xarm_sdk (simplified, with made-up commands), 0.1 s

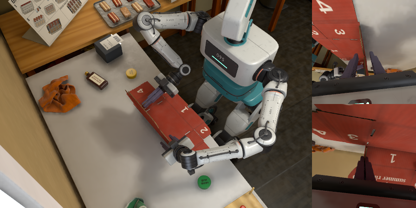R 500 -128 61, 94 -2 -35, 2 100 0, 2. L 548 102 76, -16 -70 -69, 98 -2 -21, 40. Base. Camera 959 613 1388, -32 -45 -84, -78 62 -3
right.set_servo_cartesian([499.9, -128.5, 60.6, -180.0, 69.7, 178.8])
right.set_gripper_position(12)
left.set_servo_cartesian([548.2, 101.9, 76.1, -163.5, 43.8, 100.2])
left.set_gripper_position(266)
base.move(0.0, 0.0, 0.0)

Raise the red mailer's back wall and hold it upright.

right.set_servo_cartesian([500.2, -128.5, 60.5, -179.4, 70.0, 179.4])
right.set_gripper_position(0)
left.set_servo_cartesian([546.6, 88.9, 71.1, -163.5, 43.8, 100.2])
